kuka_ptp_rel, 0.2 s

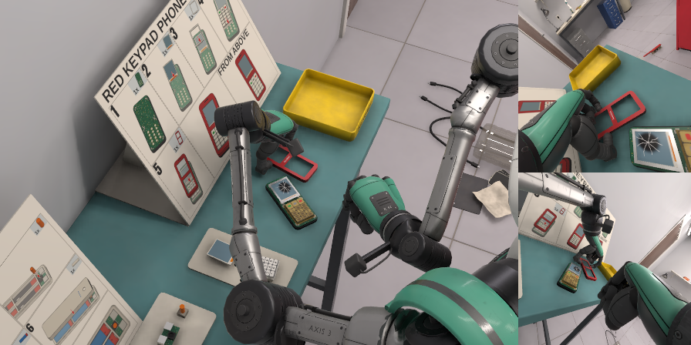R joints 113 -3 -111 122 -135 116 -45, 390 61 54, 50 -12 -86, 83 -20 52, 0, tips 21 44 80, 18 47 124, 6 44 74, -10 40 66, -22 38 60. L joints 63 24 -43 77 73 -78 -36, 586 65 -3, -1 0 -100, -33 94 1, 28, tips 16 -18 107, 16 -76 108, 6 -45 63, -10 -43 55, -22 -42 51. Torso joints 230. Base. Camera -148 690 1164, 49 -39 -78, -60 -80 2

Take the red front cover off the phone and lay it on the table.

L: PTP_REL {A1 0.02, A2 -0.04, A3 0.04, A4 0.04, A5 -0.11, A6 0.05, A7 0.35}
L: GRIP(12.4)
L: SET_index({index_x -0.4, index_y -1.4, index_z 1.3})
